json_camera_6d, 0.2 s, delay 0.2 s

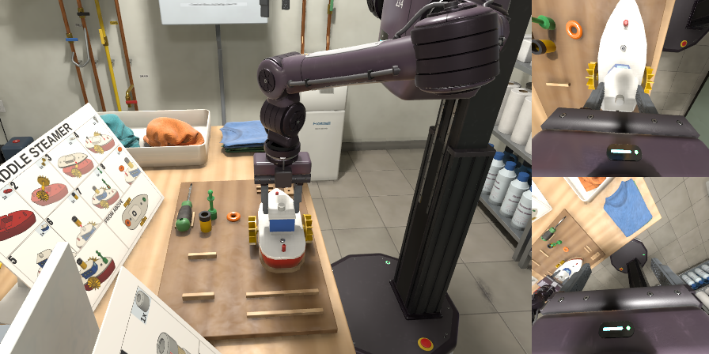R 26 -439 1029, 0 85 53, 47 -47 75, 110. L 32 63 838, 0 85 53, 100 -3 4, 54. Base. Camera 615, 0 -85 -53
{"right": {"position": [0.026, -0.439, 1.029], "rotation": [-0.883, -0.247, 0.398, 0.469, -0.473, 0.746], "gripper": 0.110}, "left": {"position": [0.032, 0.063, 0.838], "rotation": [-0.046, -0.534, 0.844, 0.999, -0.026, 0.038], "gripper": 0.054}, "base": [0.000, 0.000, 0.000]}

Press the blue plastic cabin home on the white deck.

{"right": {"position": [0.026, -0.439, 1.029], "rotation": [-0.883, -0.248, 0.398, 0.469, -0.473, 0.746], "gripper": 0.110}, "left": {"position": [0.031, 0.073, 0.846], "rotation": [-0.046, -0.535, 0.844, 0.999, -0.025, 0.039], "gripper": 0.044}, "base": [0.000, 0.000, 0.000]}
